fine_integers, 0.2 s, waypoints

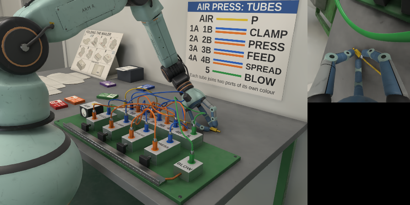R 494 -276 5, -15 -71 -69, 14 68 -72, 20, tips 0 -20 147, 16 7 146, -15 7 146. Base. Camera -350 -575 406, 79 51 -34, 54 -84 0
49369,-27632,516,-2822,-28005,11978,2007,0,-1990,14682,1554,740,14577,-1531,737,14563,0,0,0

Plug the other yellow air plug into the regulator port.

49308,-27909,-84,-2853,-28068,11864,177,0,-1890,14682,183,165,13960,-213,161,13959,24,9,-1
